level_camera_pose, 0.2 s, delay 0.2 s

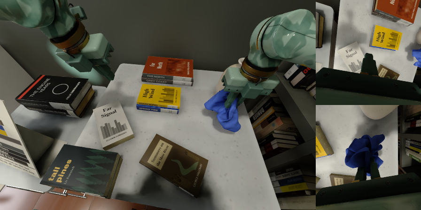R 234 323 259, 0 100 1, 99 0 -14, 11. L -145 246 308, 24 94 26, 96 -19 -18, 0. Base. Head 9 52. Camera 1193, 0 78 62, 100 0 0
R559581315500600501599500486011 L464562327524594526596481482000 B500500500 E500500

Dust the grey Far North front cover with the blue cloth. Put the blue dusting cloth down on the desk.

R558581315500600500599500486006 L463562327524593526596480482000
